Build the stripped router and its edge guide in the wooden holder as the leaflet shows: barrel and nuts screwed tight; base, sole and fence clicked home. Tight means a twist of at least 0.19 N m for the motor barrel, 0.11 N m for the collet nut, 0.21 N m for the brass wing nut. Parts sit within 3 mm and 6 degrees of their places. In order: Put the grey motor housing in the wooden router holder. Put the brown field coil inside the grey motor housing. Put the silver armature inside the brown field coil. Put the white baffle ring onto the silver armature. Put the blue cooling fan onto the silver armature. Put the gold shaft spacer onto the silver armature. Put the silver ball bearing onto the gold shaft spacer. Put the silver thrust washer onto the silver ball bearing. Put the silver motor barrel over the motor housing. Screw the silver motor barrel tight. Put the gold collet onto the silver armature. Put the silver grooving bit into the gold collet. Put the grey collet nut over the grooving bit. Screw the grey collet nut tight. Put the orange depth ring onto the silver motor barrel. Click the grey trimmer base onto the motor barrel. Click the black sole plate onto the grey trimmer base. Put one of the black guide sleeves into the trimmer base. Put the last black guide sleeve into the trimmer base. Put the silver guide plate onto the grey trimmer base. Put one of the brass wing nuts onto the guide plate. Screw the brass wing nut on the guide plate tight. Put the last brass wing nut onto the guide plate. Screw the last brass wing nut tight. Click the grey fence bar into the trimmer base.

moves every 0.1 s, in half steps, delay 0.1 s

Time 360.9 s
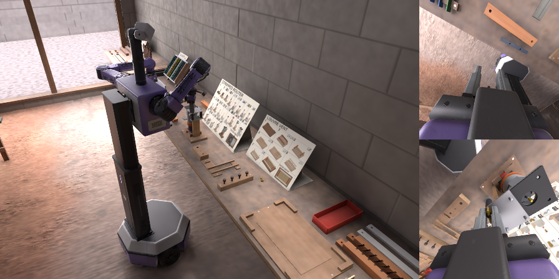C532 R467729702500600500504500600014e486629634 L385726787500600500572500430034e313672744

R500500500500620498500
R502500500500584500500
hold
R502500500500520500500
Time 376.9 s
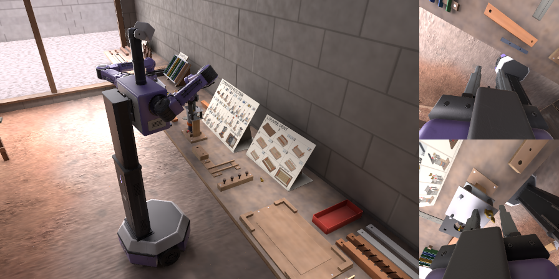C532 R467729702500600499478500402043e496639632 L385726787500600500572500430034e313672744

hold
hold
hold
R500500498500502500460
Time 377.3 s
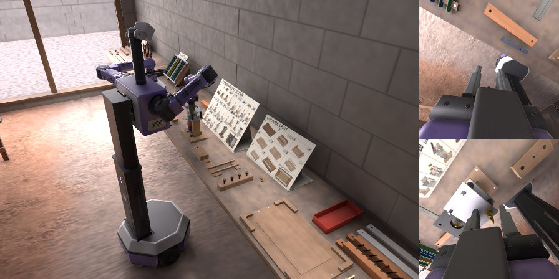C532 R467729702500600500487500401043e496639632 L385726787500600500572500430034e313672744

R500500498500502500460
R500500498500502500469
R500500500500506500500
R500500500500534500500
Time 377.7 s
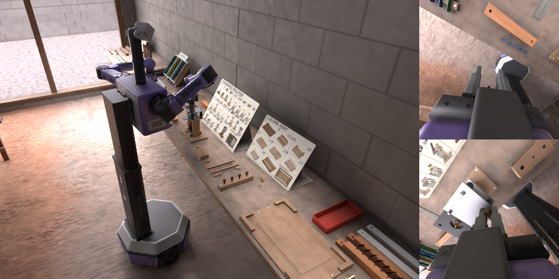C532 R467729702500600500487500401013e496639631 L385726787500600500572500430034e313672744

R500500500500566500500
R500500500500600500500
R500500500500620498500
R500500500500632498500e488488504
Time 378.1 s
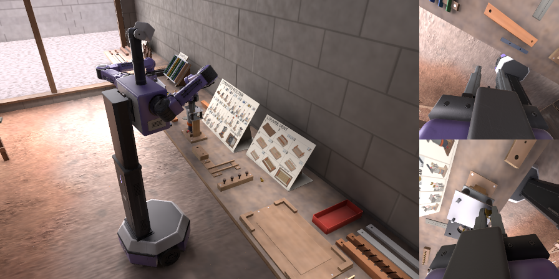C532 R467729702500600500452500412013e496639632 L385726787500600500572500430034e313672744

R500500500500632498500
R500500500500612498500
R500500502500584498500
R502500502500562500500
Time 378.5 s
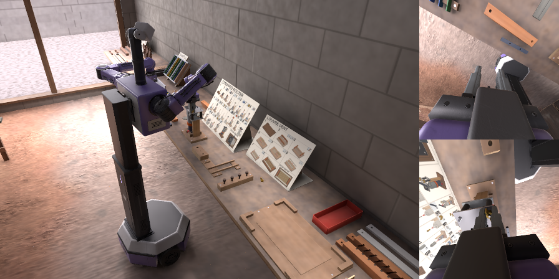C532 R467729702500600500408500460013e495637632 L385726787500600500572500430034e313672744

R502500502500552500500
R502500502500548500500
R500500502500552498500
R500502502500574498500e490490503
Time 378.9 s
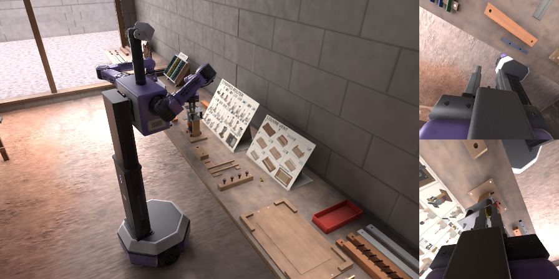C532 R467729702500600500401500488013e494637632 L385726787500600500572500430034e313672744

R500502502500602498500
R502502500500622498500
R502502502500634498500e482484504
R502502502500636498500
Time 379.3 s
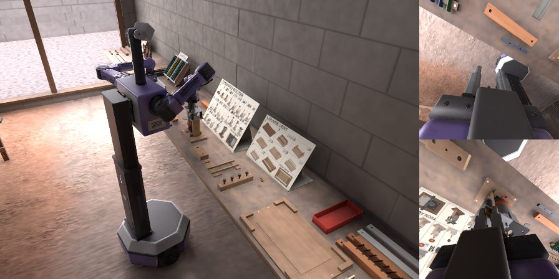C532 R467729702500600500409500541013e493636632 L385726787500600500572500430034e313672744

R502502502500634498500
R502502502500606498500
R502502502500576500500
R502502500500550500500
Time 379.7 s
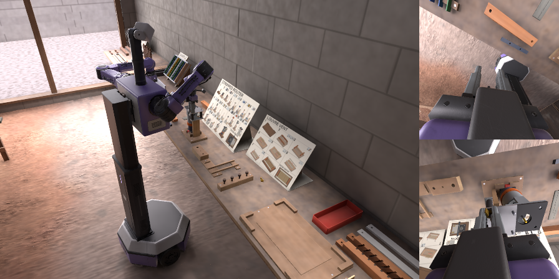C532 R467729702500600500453500588013e491633633 L385726787500600500572500430034e313672744

R502502500500538500500
R502502500500534498500e491490505
R502500500498530498500
R502500500498526500500
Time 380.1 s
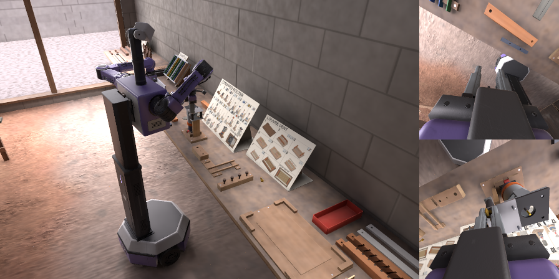C532 R467729702500600500473500596013e490633633 L385726787500600500572500430034e313672744

R504500499500522500500
R504502499500520500500
R502502500500518500500
R502500500500516498500
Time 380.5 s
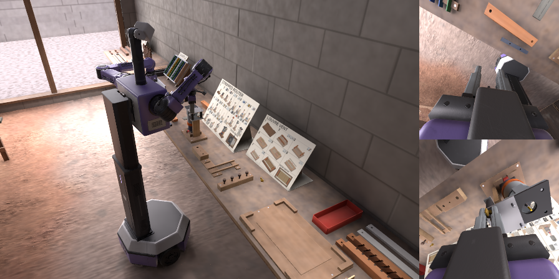C532 R467729702500600500485500599013e489632633 L385726787500600500572500430034e313672744

R502500500500498500500
R502500500
hold
hold
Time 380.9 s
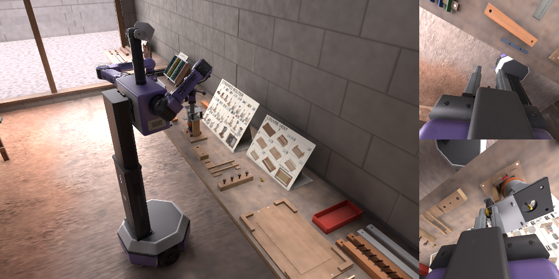C532 R467729702500600500486500599013e489632633 L385726787500600500572500430034e313672744

hold
hold
R500500500500504502500
R500500500500514502500
R500500500500528502500
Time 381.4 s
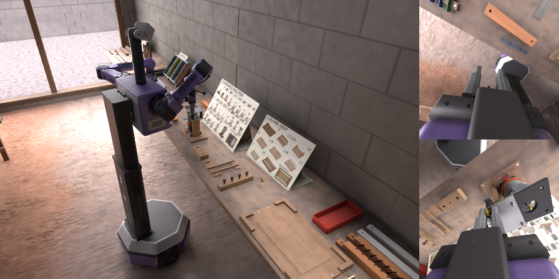C532 R467729702500600500486500599013e489632633 L385726787500600500572500430034e313672744

R500500500500538500500
R500500500500542500500
R500500500500536500500
R502500500500528500500
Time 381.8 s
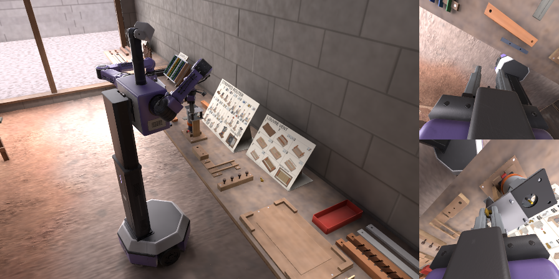C532 R467729702500600500504500600013e489631633 L385726787500600500572500430034e313672744

R502500500500522500500
R502500500500518500500
R502500500500516500500
R502500498500518500500
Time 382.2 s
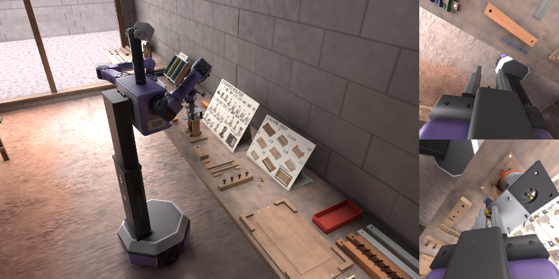C532 R467729702500600500516500599013e488631633 L385726787500600500572500430034e313672744

R502500498500524500500
R502500498500532500500
R502500500500532500500
R502500500498526500500
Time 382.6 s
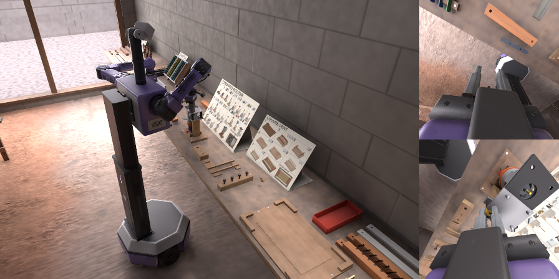C532 R467729702500600500528500596013e488630633 L385726787500600500572500430034e313672744

R500500500498520500500
R500500498500518500500
R502500498500516500500
R502500498500518500500
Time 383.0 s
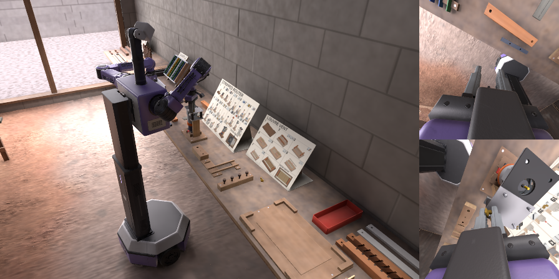C532 R467729702500600500537500593013e487630634 L385726787500600500572500430034e313672744

R502500498500526500500e492494503
R502500498500534500500
R502500498498540500500
R500500500498544500500
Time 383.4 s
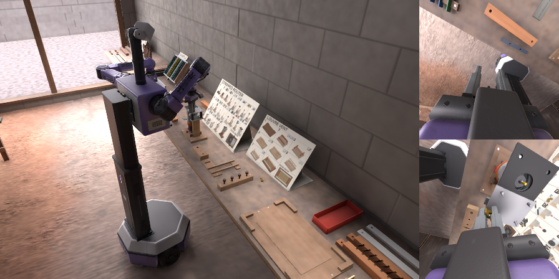C532 R467729702500600500548500587013e487629634 L385726787500600500572500430034e313672744

R502500500498544500500
R502500500500546500500
R502500498500546500500
R502500498500544500500
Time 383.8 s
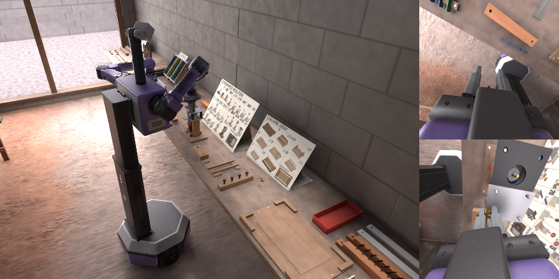C532 R467729702500600500567500574013e485628634 L385726787500600500572500430034e313672744

R502500498498536500500
R500500500500490500500
hold
hold
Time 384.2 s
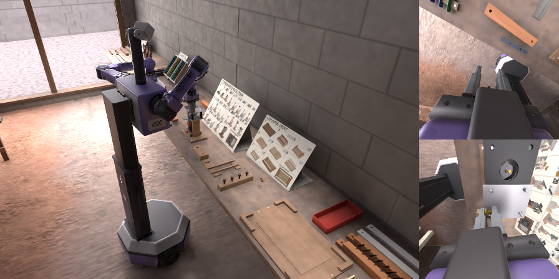C532 R467729702500600500577500564013e485628634 L385726787500600500572500430034e313672744

hold
hold
hold
R500500500500498500530
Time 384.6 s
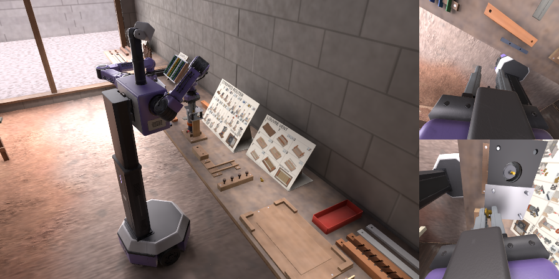C532 R467729702500600500573500569013e485628634 L385726787500600500572500430034e313672744

hold
hold
hold
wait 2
R502478498
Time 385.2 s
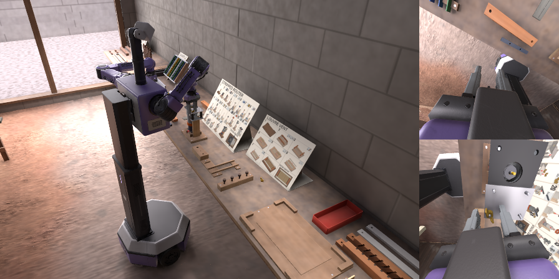C532 R467729702500600500572500569043e485628634 L385726787500600500572500430034e313672744

R507458495500496502500
R531442479500480500500
R561444461500460500500
R591468441500442500500
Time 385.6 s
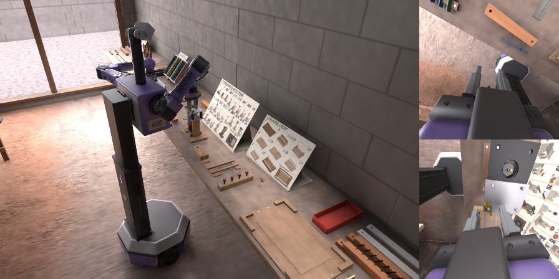C532 R470723701500600500568500573043e486626631 L385726787500600500572500430034e313672744

R611496428500430500500
R620524423500424500500
R620542419500422500500e552528422
R616556417498424500500e547532429
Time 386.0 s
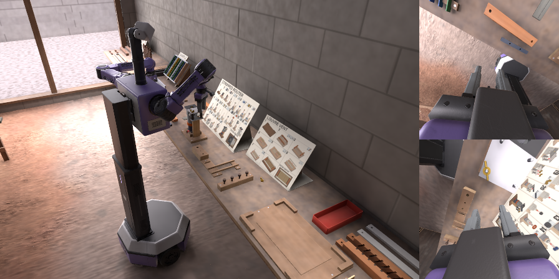C532 R484721692500600501542499591043e494627618 L385726787500600500572500430034e313672744

R611562416498426498500
R611562414500426498500
R611558412500426498500
R610556408500426500500
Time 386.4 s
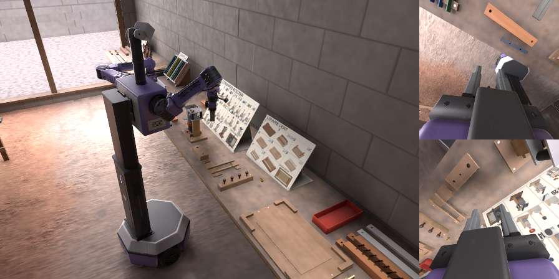C532 R502730679499600500502500600043e501632606 L385726787500600500572500430034e313672744

R610554406500426500500
R608552404500426498500
R605550400500426498500
R603548399500426498500
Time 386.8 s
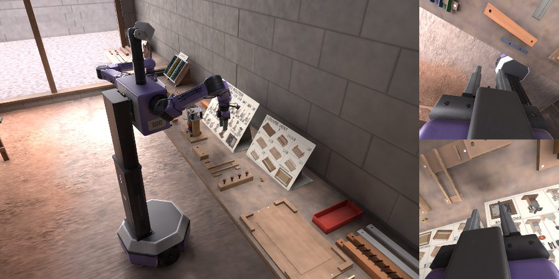C532 R519739664499600501463499593043e505639594 L385726787500600500572500430034e313672744

R603548397500426498500
R600548393500426498500e504534443
R600546391500426498500
R598546389498426500500
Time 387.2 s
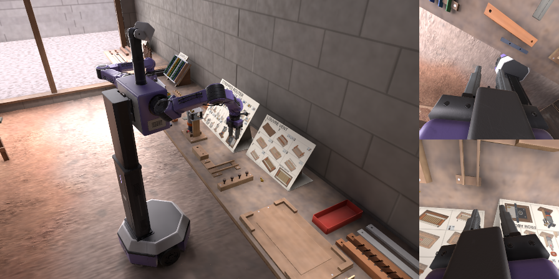C532 R538747646499600501426499567043e507646584 L385726787500600500572500430034e313672744

R593544388498426500500
R591546386500426500500
R589546385500428498500
R584550381500428498500
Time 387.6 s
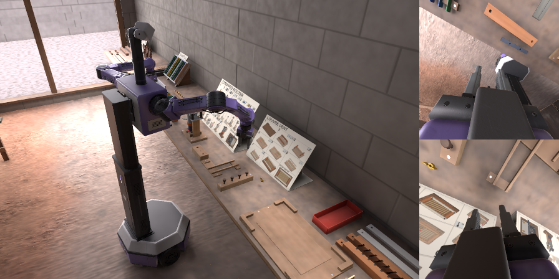C532 R553754629499600501405499532043e508652576 L385726787500600500572500430034e313672744

R582552379500428498500
R578554380500426500500
R578554380500426500500
R576552382500428498500
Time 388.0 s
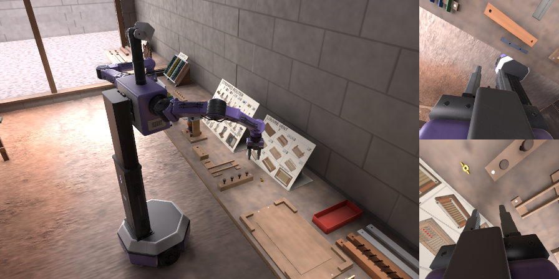C532 R565763610499600500400499494043e508660571 L385726787500600500572500430034e313672744

R571552389500434498500
R553552416500450498500
R535550447500466498500
R517536475
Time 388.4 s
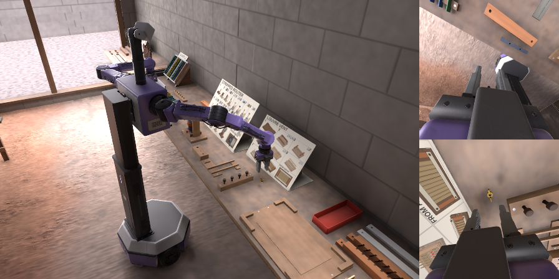C532 R576771594499600500408499461043e509669571 L385726787500600500572500430034e313672744

hold
R502508498
hold
hold
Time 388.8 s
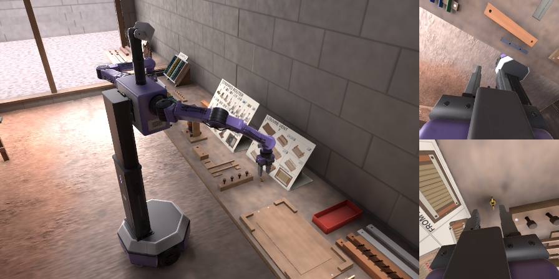C532 R577775592500600500410500456043e510673573 L385726787500600500572500430034e313672744

hold
R495490495500502500500
R491484491
R488490488500504500500
R490502489
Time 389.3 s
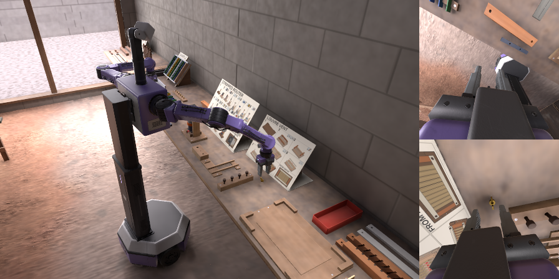C532 R577774591500600500410500457043e510672572 L386726787500600500572500430034e313672744

R493508493
hold
hold
R500500500
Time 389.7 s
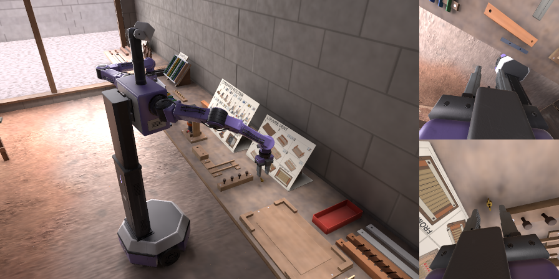C532 R575774590500600500409500458043e509672570 L385726787500600500572500430034e313672744

hold
hold
hold
hold
R500512500500502500488
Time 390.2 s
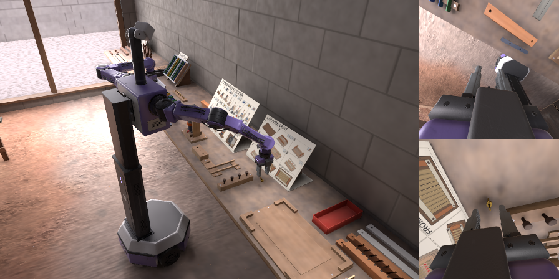C532 R575774590500600500409500458043e509672570 L385726787500600500572500430034e313672744

R500526500
R500544500
R500556500500502500500
R500554500
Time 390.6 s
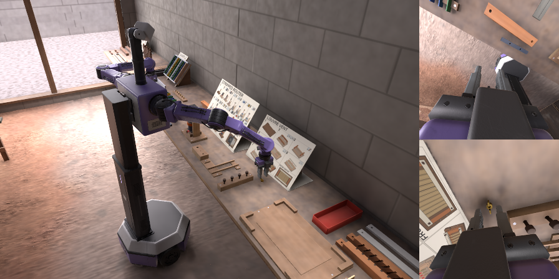C532 R575777590500600500409500459031e510674572 L385726787500600500572500430034e313672744

R500546500
R498528500
hold
hold
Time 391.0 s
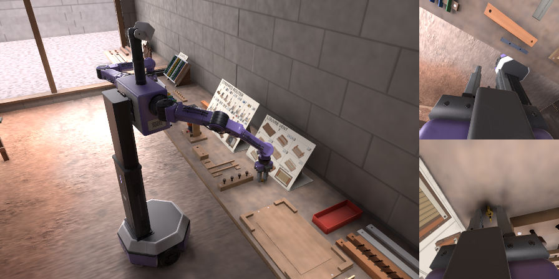C532 R575785590500600500409500459031e511679575 L385726787500600500572500430034e313672744

R500502500
hold
hold
R500500500500500500469
hold
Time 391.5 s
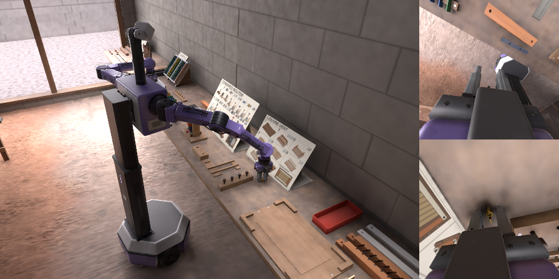C532 R575786590500600500409500459031e511679575 L385726787500600500572500430034e313672744

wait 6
R500498500
hold
hold
hold
R500478500
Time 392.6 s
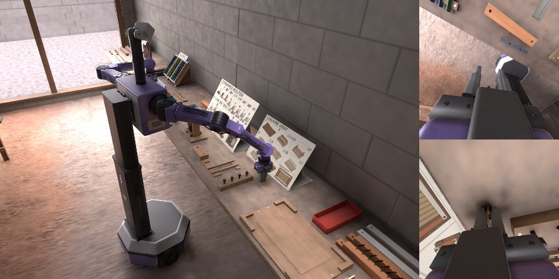C532 R575786590500600500409500459014e511679575 L385726787500600500572500430034e313672744

R497456505
R485428522500494500500
R467412541500488500500e485426466
R449406566500482500500e481422464
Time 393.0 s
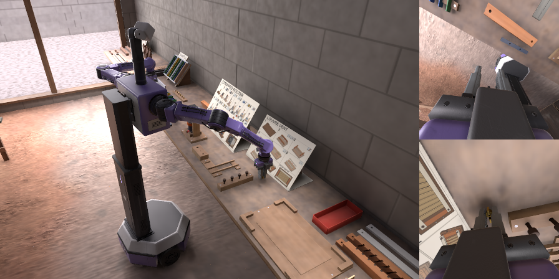C532 R575780590500600500409500459014e510675572 L386726787500600500572500430034e313672744

R435410582500478502500e477428467
R424418593498476502500
R419424600498474502500
R416432605498472502500
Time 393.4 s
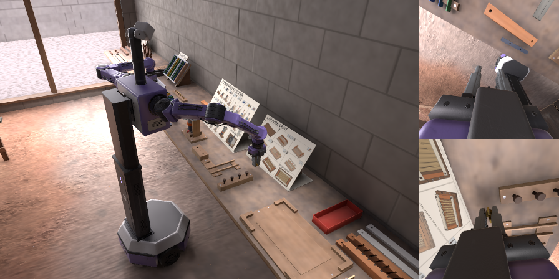C532 R566766602500600500414500449014e507664567 L385726787500600500572500430034e313671744

R414440609500470502500
R413448611500470500500
R411452612500470500500
R411454612500470500500
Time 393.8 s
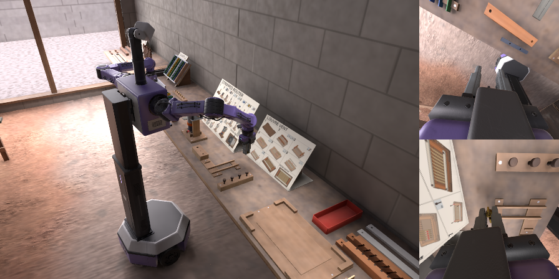C532 R551755621500600500424500435014e505656567 L385726787500600500572500430034e313671744

R411454612500470502500
R411454613500470502500
R411456613500470502500
R411456613500470502500
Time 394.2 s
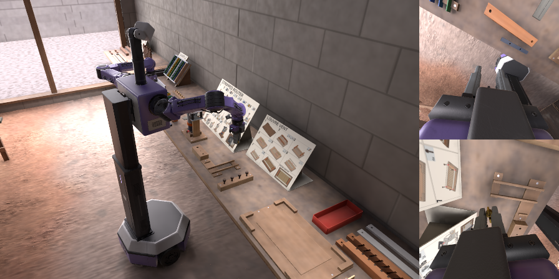C532 R538748639500600499436500424014e506650573 L385726787500600500572500430034e313671744

R409456612500470502500
R409456612502470502500
R411454613502470500500e498466583
R411454613502468500500e494466588
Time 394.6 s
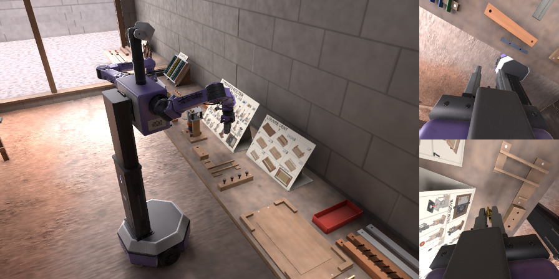C532 R524741657500600499449499414014e507645585 L385726787500600500572500430034e313671744

R411454613500468500500
R411456613500470502500
R411456613500470502500
R411456612502470502500
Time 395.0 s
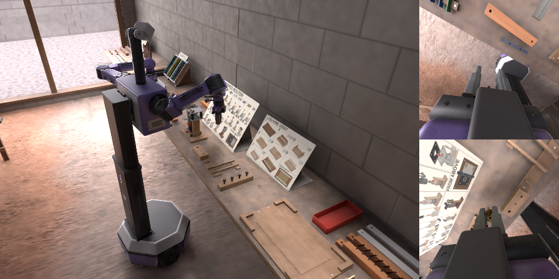C532 R512735672500600499462499407014e506640599 L385726787500600500572500430034e313671744

R411456612502470502500
R411454612502470502500
R411454613502470502500
R413456611500470500500e457492597
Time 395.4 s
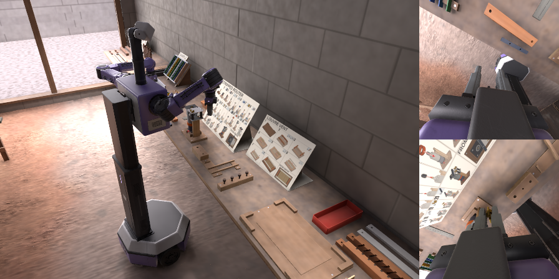C532 R496727692500600499480499402014e503637614 L385726787500600500572500430034e313671744

R418462604500472500500e455496593
R434482580502478500500e462502574
R455502555502486502500
R478512527502492502500
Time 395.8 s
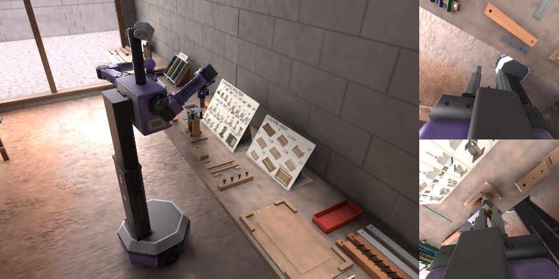C532 R485722707500600499493499400014e496637629 L385726787500600500572500430034e313671744

hold
hold
hold
hold
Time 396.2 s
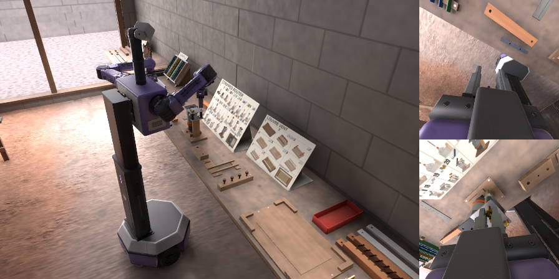C532 R482723710499600500496500400014e495638633 L386726787500600500572500430034e313672744

hold
R500504498
R499510496
R499512496
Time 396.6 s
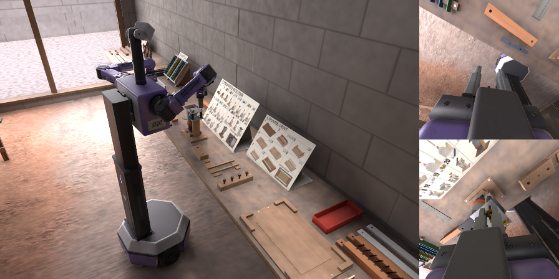C532 R482723710499600500497500400014e495638633 L385726787500600500572500430034e313672744

R500512498
R500510500
R500510500
R500510500
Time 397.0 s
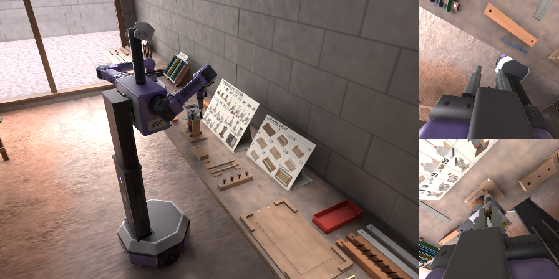C532 R482725710499600500497500400014e495639633 L385726787500600500572500430034e313672744

R500512500
R500512498
R500510498
R500508500
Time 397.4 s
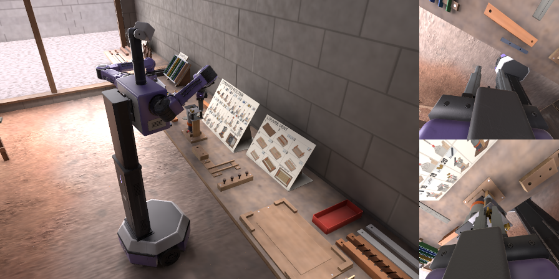C532 R482727710499600500497500400014e495640633 L385726787500600500572500430034e313672744

R500506500
hold
hold
R500504500500534500500
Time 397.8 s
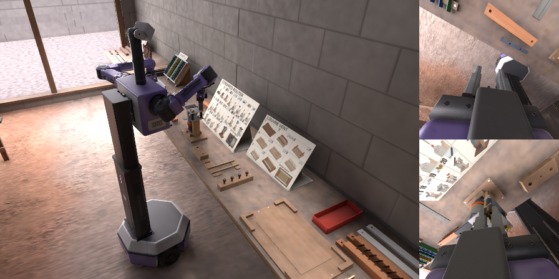C532 R482728710499600500497500400014e496640634 L385726787500600500572500430034e313672744

R500504500500568500500
R500504500500606500500
R500504500500628500500e489488506
R500504500498640500500
